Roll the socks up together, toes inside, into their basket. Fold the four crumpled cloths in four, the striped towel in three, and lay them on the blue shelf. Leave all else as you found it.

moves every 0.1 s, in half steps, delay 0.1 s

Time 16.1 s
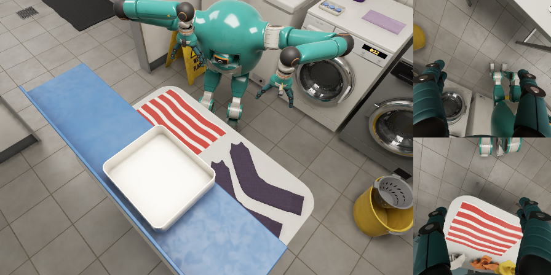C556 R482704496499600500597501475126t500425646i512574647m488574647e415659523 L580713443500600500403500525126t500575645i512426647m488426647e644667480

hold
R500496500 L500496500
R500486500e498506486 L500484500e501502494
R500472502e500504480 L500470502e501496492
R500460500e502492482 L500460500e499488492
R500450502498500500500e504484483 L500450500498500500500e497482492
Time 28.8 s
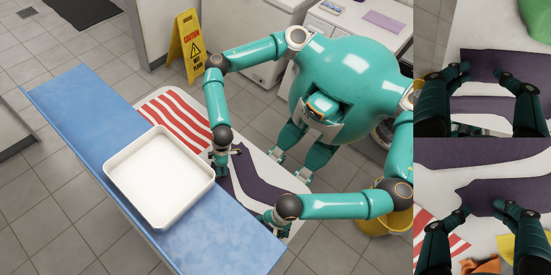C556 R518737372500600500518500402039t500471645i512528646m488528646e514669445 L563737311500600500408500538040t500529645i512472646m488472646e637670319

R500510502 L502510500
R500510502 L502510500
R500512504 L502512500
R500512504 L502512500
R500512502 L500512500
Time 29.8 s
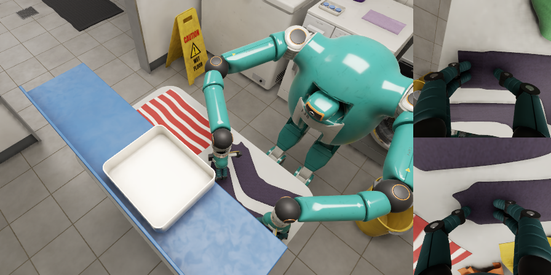C556 R518742373500600500518500402039t500471645i512528646m488528646e514672446 L564743311500600500408500538040t500529645i512472646m488472646e637673319

Ri500500501m500500501
Rt500499501
hold
Li500499501m500499501
Ri500501500m500501500
hold
L500502500
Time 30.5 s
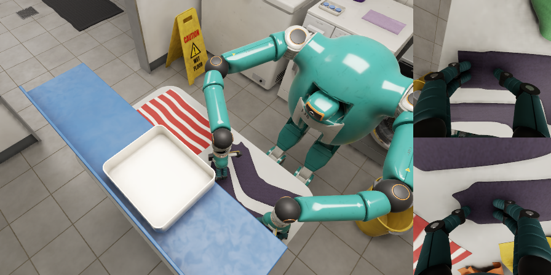C556 R519742373500600500518500402039t500471646i512528647m488528647e514672446 L564742311500600500408500538040t500529645i512472647m488472647e637673319

R500504500 L500504500
Ri500501500
Rt500500499 L500506500m500499500
R500506500i500502500 Li500499500
Rm500502500
Rm500502501
hold
Rt500500501i500502501
L500506500500500500500
Rt500503501i500497501m500497501 Lt500496500i500504500m500504500
Rt500505500i500495500m500495500 L498504500i500505500m500505500
R500506496t500505500i500495500 L496504500t500495500
R500506496t500505500i500494500m500494500 L494506503t500495500i500505500m500505500
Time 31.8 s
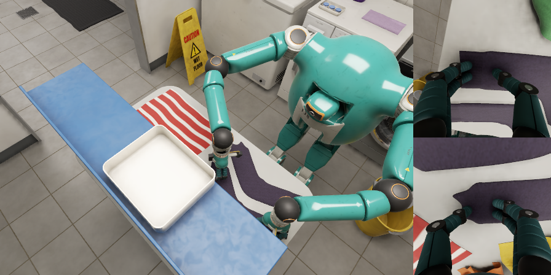C556 R519742373500600500518500402034t500474646i512525647m488525647e514672446 L564743311500600500408500538034t500526645i512475646m488475646e637673319

R500504496t500505500i500495500m500495500 L494506503t500495500i500504500m500504500
R500504496t500505500i500495500m500495500 L494504501t500495500i500504500m500504500
R500506496t500505500i500495500m500495500 L494504501t500495500i500504500m500504500
R500506496t500505500i500495500m500495500 L494506503t500495500i500504500m500504500
R500504496t500505500i500495500m500495500 L494506503t500495500m500504500
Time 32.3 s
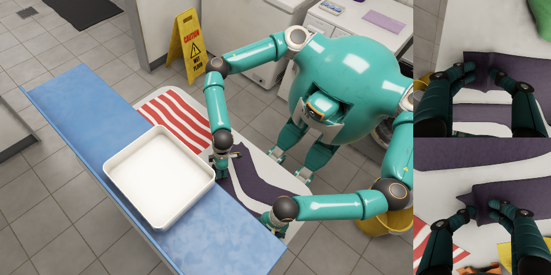C556 R519742372500600500518500402022t500480645i512519647m488520647e515672445 L563743312500600500408500538023t500520645i512480646m488480646e636673320

R502506496t500505500i500495500m500495500 Lt500495500i500504501m500504501
R502506496t500505500i500495500m500495500 L496506502t500495500
R502504496t500505500i500495500m500495500 L494506503t500495500i500504501m500504501
R500506496t500505500i500495500m500495500 L494506503t500495500i500505500m500505500
R500506496t500505500i500495500m500495500 L494506503t500495500i500505500m500505500
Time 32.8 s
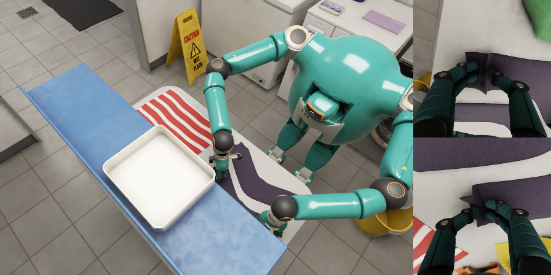C556 R519742370500600500518500402007t500488645i512512646m488512646e515672443 L561743312500600500408500538010t500513646i512486647m488486647e634673320

R500506496t500504500i500495500m500495500 Lt500495500i500505500m500505500
R500506496t500505500i500495500m500495500 L496506500t500495500i500504500m500504500
R500506496t500505500i500495500m500495500 L496506500t500494499i500505500m500505500
Rt500501500i500495500m500495500 L496506500t500494499i500505500m500505500
Rt500500499i500494499m500494499 Lt500498499i500505500m500505500
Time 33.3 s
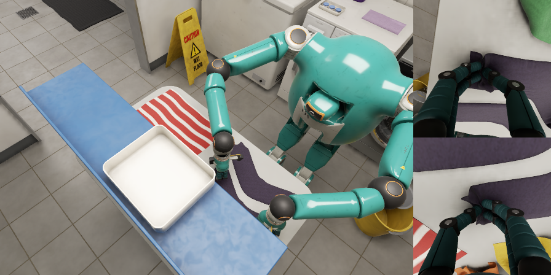C556 R519742369500600500518500402000t500491647i512507647m488508647e516672442 L560743313500600500408500538000t500508646i512491647m488491647e633673321

R500506500i500493499m500493499 Li500506500m500506500
Rm500493499 L500508500t500497499i500502499m500502499
Rt500515493i500490495m500490495 Lt500485493i500510495m500510495
Rt500527486i500482490m500482490 Lt500473485i500518490m500518490
Rt500535478i500476484m500475484 Lt500466477i500525485m500525485
Ri500476485 Lt500467478i500524486m500525486
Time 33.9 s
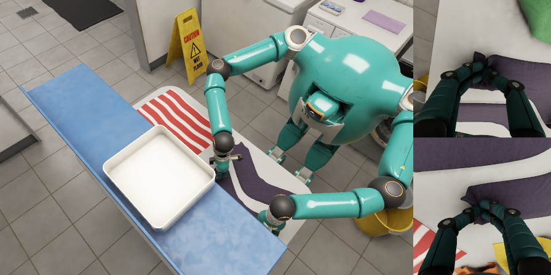C556 R519742369500600500518500402000t500490646i512503647m488505647e516672442 L560743313500600500408500538000t500508646i512494646m488494647e633673321

Rm500476485 Li500523487
hold
L500504500
R500494500m500476486 L500494500
R500482500 L502480502
R500470500500502500500 L502468502
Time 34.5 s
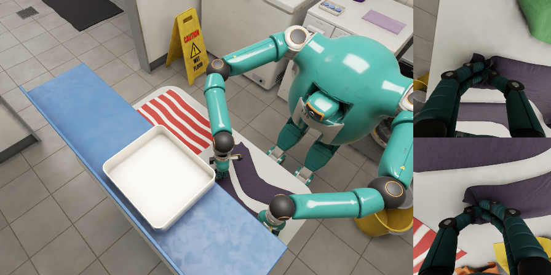C556 R519741369500600500518500402000t500491646i512503647m488505647e516672442 L560742313500600500408500538000t500507646i512495646m488494646e633673321

R502466504 L502464502
R504464504 L502464504
R504462504 L505462506500498498500
R505460506 L505458508
R507458509 L507456507
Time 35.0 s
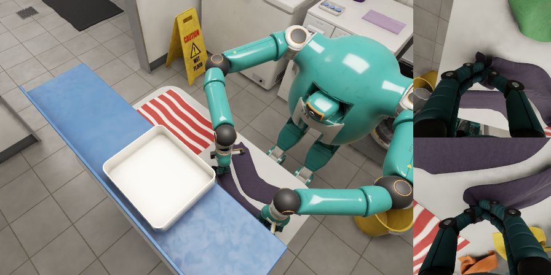C556 R520731370500600500517500401000t500491646i512503647m488505647e515667443 L561731314500600500407501538000t500507646i512495646m488494646e635668319

R509458511500498502500 L513458511502498500500
R513458513 L518458516
R516460516502498500500 L520458520500498500500
R516462518 L523462524
R516466520500498498500 L525468525500498498500
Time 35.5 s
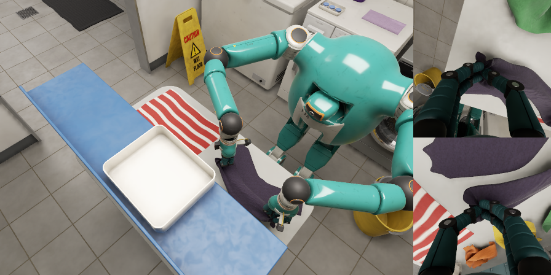C556 R523720373499600500519500402000t500491646i512503647m488505647e513662446 L565719318500600500407500536000t500507646i512495646m488494646e639662317

R516470520500496500500e496478517 L525470525
R516474518 L523474524502498500500
R516478516 L522478522
R516484516 L522484522
R512484515500498498500 L518484518500498500500
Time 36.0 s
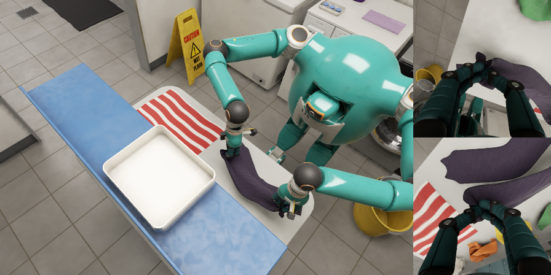C556 R528712378499600500520500402000t500491646i512503647m488505647e512657450 L572712324500600500406500535000t500507646i512495646m488494646e644658314

R507490509 L509490513
hold
hold
hold
R500500500
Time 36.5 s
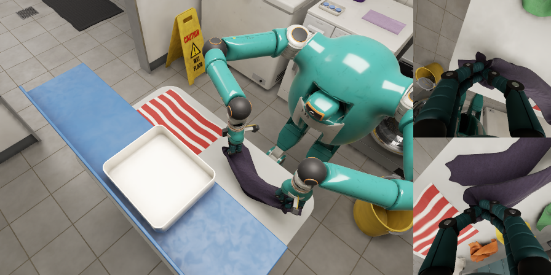C556 R529711380500600500521500402000t500491646i512503646m488505647e512656452 L573710326500600500406500534000t500507646i512495646m488494646e646657313

hold
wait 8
R500506502 L502506500
R502514504 L504514502
R504518504 L504518504
R504516504 L504518504
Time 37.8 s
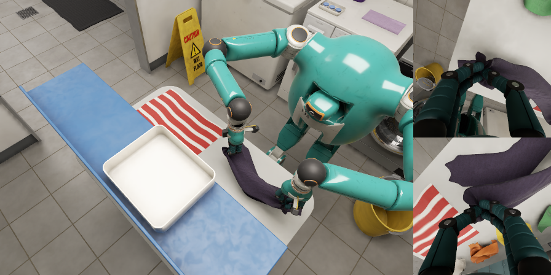C556 R530713380500600500521500402000t500491646i512503646m488505647e512657452 L574712327500600500406500534000t500507646i512495646m488494646e647658313

R504516504 L504518504
R505520506 L504518504
R505522506 L505520506
R505522508 L507522505
R507522507 L509524507
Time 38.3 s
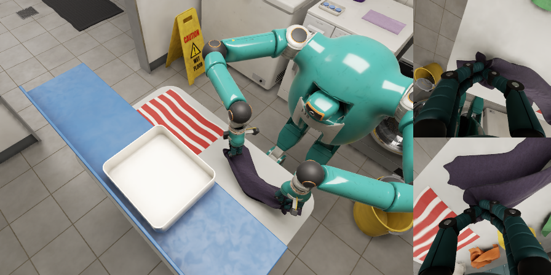C556 R531718382500600500521500402000t500491646i512503646m488505647e511659453 L575717328500600500406500534000t500507646i512495646m488494646e647660313

R507524507 L509524507
R509526509 L509524507
R509526511 L509526509
R509526511 L509528511
R509526511 L511526511
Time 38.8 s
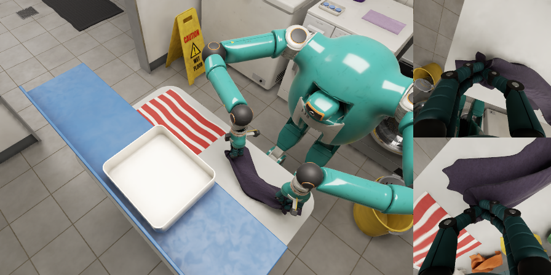C556 R533724384500600500521500402000t500491646i512503646m488505647e511663455 L578724330500600500406500534000t500507646i512495646m488494646e649664312

R511526513 L513526511
R514526515 L513526513
R514526515 L514524515
R513524513 L514524515
R511522513 L513522513
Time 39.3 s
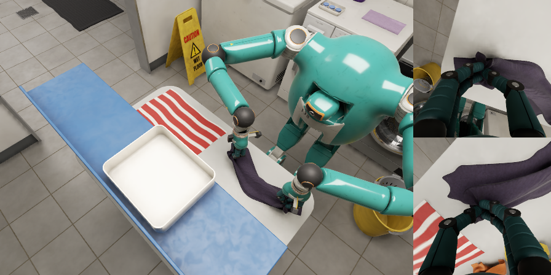C556 R537731387500600500521500402000t500491646i512503647m488505647e511666457 L581731334500600500406500534000t500507646i512495646m488494646e652667312

R511520513e498502504 L513520511
R511518513 L511520511
R511518513 L511520511
R509516511 L511516509
R509516509 L511516509
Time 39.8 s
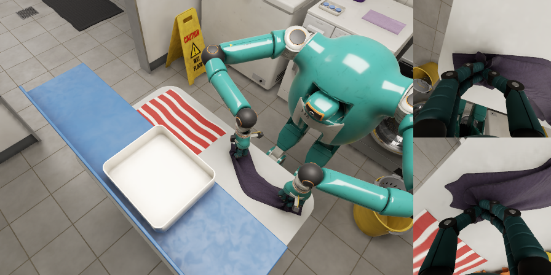C556 R540737391500600500521500402000t500491646i512503647m488505647e511668458 L584736337500600500406500534000t500507646i512495646m488494646e654671312

R509514509 L509514509
R509514509 L507514509
R507512507 L507512507
R507510507 L507510507
R505506506 L504506504
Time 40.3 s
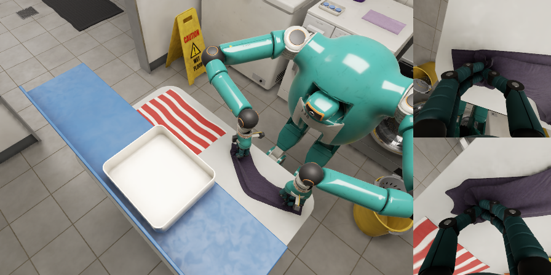C556 R542740393500600500521500402000t500491646i512503647m488505647e511670459 L587740339500600500406500534000t500507646i512495646m488494646e655673312

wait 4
Rt500529482i500480488m500479488 Lt500471481i500520489m500521488
R500502500t500511492i500497495m500496495 L500502500t500489492i500504496m500505495
Rt500487499i500518500m500517500 L502502500t500514499i500483500m500484500
R500504502t500477500i500527500m500524500 L504504500t500525500i500475501m500475501
R498502504t500473501i500529501m500527501 L504502498t500528501i500472502m500473502
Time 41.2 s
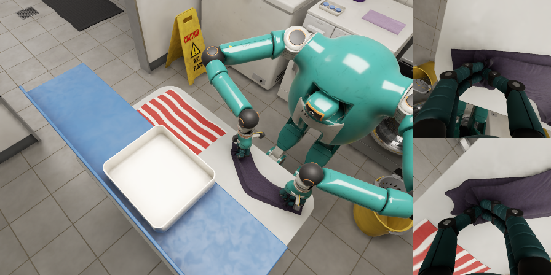C556 R543741394500600500521500402000t500491644i512506645m488507645e511671460 L587741339500600501406500534000t500508644i512493645m488492645e655673312

R499502506t500483501i500517501m500517501 L504502498t500517501i500483501m500484501
R498500504t500494500i500507500m500507500 L504500500t500506500i500494500m500494500
R498500504i500501500 L506500499t500499500
R498500504t500501500 L506500497t500499500m500501500
R499500506 L506500497
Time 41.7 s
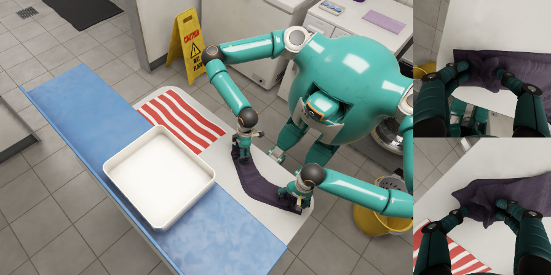C556 R542741395500600500521500402047t500467645i512531646m488531647e511671461 L589741339500600500406500534048t500533645i512468647m488468647e657673311

R499500506 L504502498
R498502504 L504502498
R498502504 L506502497
R498502504 L506502497
R499502506 L504502500
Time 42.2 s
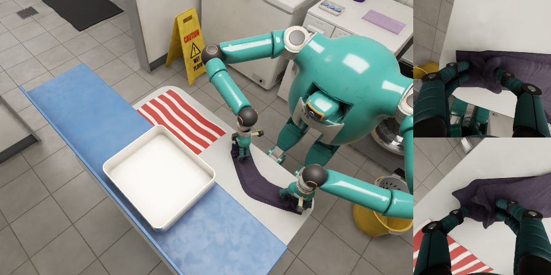C556 R542741396500600500521500402047t500468645i512532646m488531646e511671462 L590741338500600501406500534046t500532645i512469647m488469647e658673311

R499502506i500499500 L504502500
R499502506 L506502499
Rm500499500 L506502497
R500502504 L504502498
R499502506 L504502498t500499500
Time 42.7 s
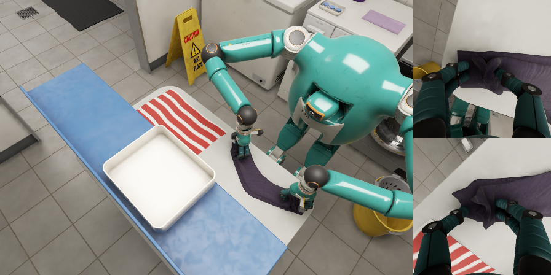C556 R542742397500600500521500402047t500468645i512532646m488532646e510670464 L591742338500600501406500534047t500533646i512469647m488469647e659673311

R499502506 L504502498
hold
Ri500498500
Rm500498500 Lt500498500
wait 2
R498492500 L502486500
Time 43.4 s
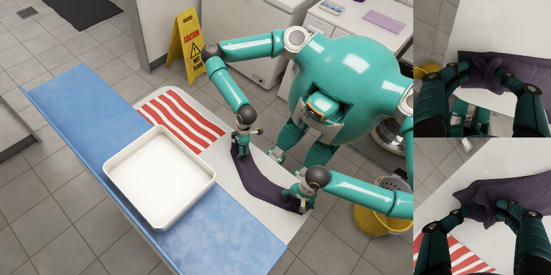C556 R542742398500600500521500402047t500468645i512532647m488531646e510670465 L592742338500600501406500534047t500533646i512469646m488469647e660673310

R500484500 L502470500t500497500
R500480500 L498460500t500498500
R500482500i500500501m500501500 L500460502500504500500t500500499
R500484498i500501500m500501500 L504458498500508500500t500501500
R500484498 L509456493498512500500
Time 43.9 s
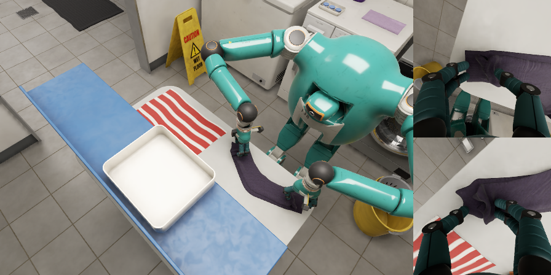C556 R541738399500600500521500402046t500468645i512530647m488530647e510668465 L592734338500600500407500536045t500531645i512469646m488469647e661670310

R500484500 L519454486498514500500
R502486500 L530456481500516498500
R502488500 L537458474500516498500
R500490500 L541464469500514500500
R500492500 L541470469500512500500
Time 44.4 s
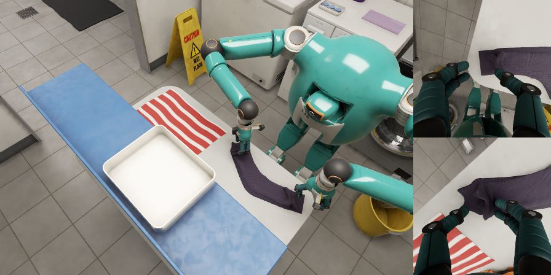C556 R542734398500600500521500402046t500468645i512531647m488531647e510667465 L599722332500600499412501548046t500532646i512469646m488469647e667662308

L541476471500512500500
R500498500 L539482472500510498500
L533486474500508498500
L521492486
hold
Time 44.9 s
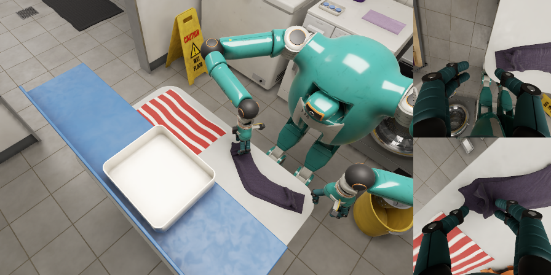C556 R542733398500600500521500402046t500468645i512531647m488531647e510666465 L609716325501600499417501556046t500532646i512469646m488469647e680657308

hold
hold
R500510500
R500520498
R500526498
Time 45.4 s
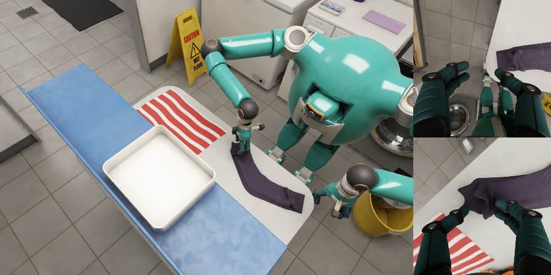C556 R542735398500600500521500402046t500468645i512531647m488531647e510666465 L609716325501600499417501556046t500532646i512469646m488469647e681657308

R502526500
R502526500
R500522498
R500514498
hold
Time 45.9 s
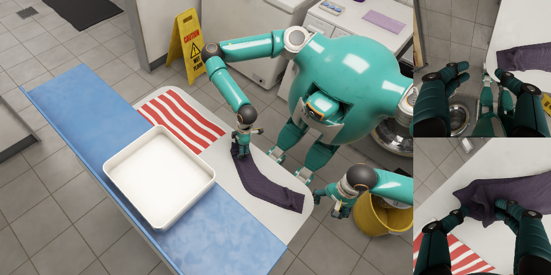C556 R542741398500600500521500402046t500468645i512531647m488531647e510670464 L609716325501600499417501556046t500532646i512469646m488469647e681657308

hold
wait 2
R500504500
R500506500
R500506500
R500506500
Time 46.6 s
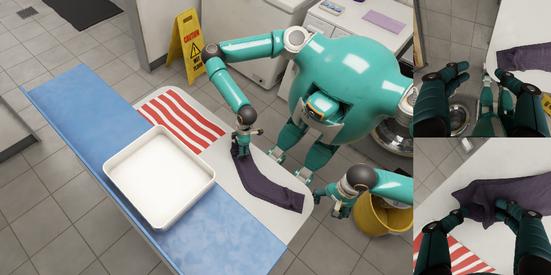C556 R542742398500600500521500402046t500468645i512531646m488531646e510671464 L609716325501600499417501556046t500532646i512469646m488469647e681657308

R500506502
R500506502
hold
Rm500501501
Ri500501501
Rm500502501
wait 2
R500506500t500504500i500496500m500496500
R500506498i500495500
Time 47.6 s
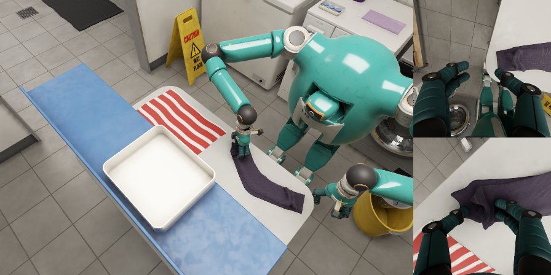C556 R542742398500600499521499402045t500468645i512530646m488530646e510671465 L609716325501600499417501556046t500532646i512469646m488469647e681657308

R502506498t500505500m500495500
R502504498t500504500i500495500m500496500
R500504498t500505500i500496500m500496500
R502506498t500504500i500496500m500496500
R502506496t500504500i500496500m500496500
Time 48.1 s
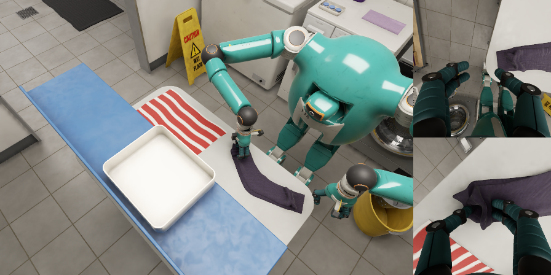C556 R542742397500600499521499402033t500474645i512525646m488525646e511671463 L609716325501600499417501556046t500532646i512469646m488469647e681657308

R502504496t500504500i500496500m500496500
R502506498t500504501i500496501m500496501
R502506498t500504501
R502506498t500505500i500496501m500496501
R500506498t500506499i500496500m500496500
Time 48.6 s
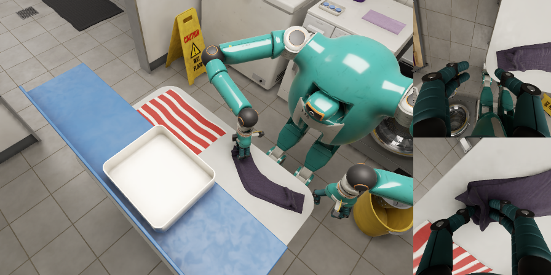C556 R542742395500600499521499402022t500480646i512519646m488519646e511672462 L609716325501600499417501556046t500532646i512469646m488469647e681657308

R502506496t500506499i500495500m500495500
R502508496t500505500i500495500m500495500
R502506498t500505500
R502506498t500505500i500496500m500496500
R500506498t500505500i500496501m500496501
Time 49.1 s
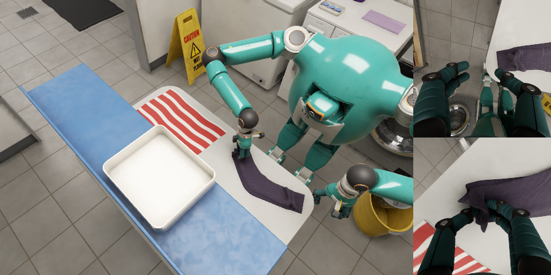C556 R543742394500600499521499402010t500486646i512514646m488514646e511672461 L609716325501600499417501556046t500532646i512469646m488469647e681657308

R500506498t500505500
R502506498t500505500i500496501m500496501
Rt500506499i500495500m500495500
Rt500502499i500495500m500495500
Ri500494500m500497500
R500506502t500506498i500497499m500497499
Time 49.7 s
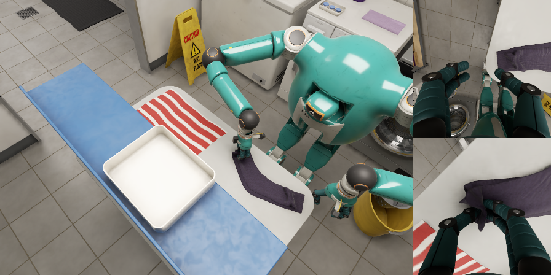C556 R543742393500600499521499402002t500489647i512508647m488509647e511672459 L610716325501600499417501556046t500532646i512469646m488469647e681657308

Rt500519491i500489494m500488494
Rt500530483i500481489m500479489
Rt500534478i500476486m500474486
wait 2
R500500500506500501500
R500494498510500503500
R501490494512500503500
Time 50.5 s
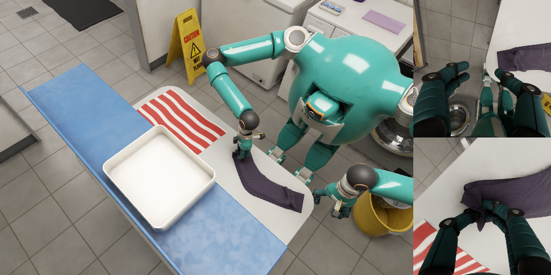C556 R543741393499600502521502402000t500491646i512507646m488509647e511672458 L609716325501600499417501556046t500532646i512469646m488469647e681657308

R503486492512500503500
R503486490512500503500
R503488490512502503500
R503488490514500502500
R503490488517500504500
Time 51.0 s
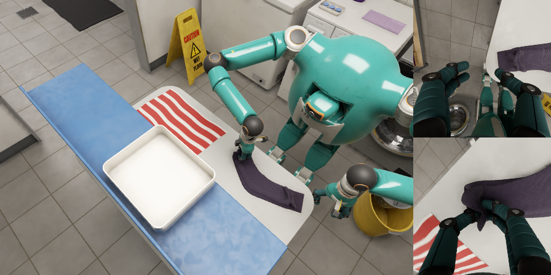C556 R543738391497599513521514403000t500492646i512506646m488509647e513671450 L609716325501600499417501556046t500532646i512469646m488469647e681657308

R504490485521500506500
R504492485523500506500
R504494483525500505500
R506496481527500505500e531486436
R506496479527500505500m500476487e535476432
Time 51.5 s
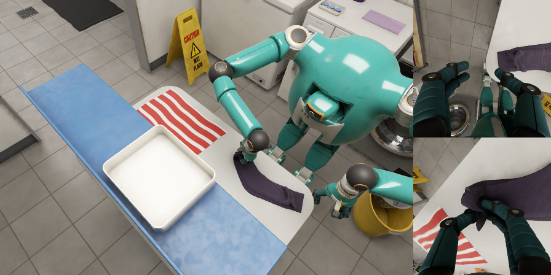C556 R544736387493594533520534408000t500493645i512506646m488507646e518670436 L609716325501600499417501556046t500532646i512469646m488469647e681657308

R504496479525500507500e539474433
R506502481525500507500e541480437
R506502481523500506500e546482441
R504506483523500506500e548490444
R504506481521500506500e550494446
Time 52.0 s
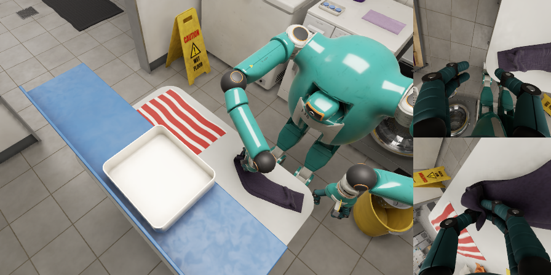C556 R545735383489584553518554418000t500493645i512506646m488507646e528664419 L609716325501600499417501556046t500532646i512469646m488469647e681657308

R504510483521500504500e549506452
R504510483519500504500e548512459
R502510486517500504500e546514465
R503510488515500504500e545516469
R503510488512498503500e545518471
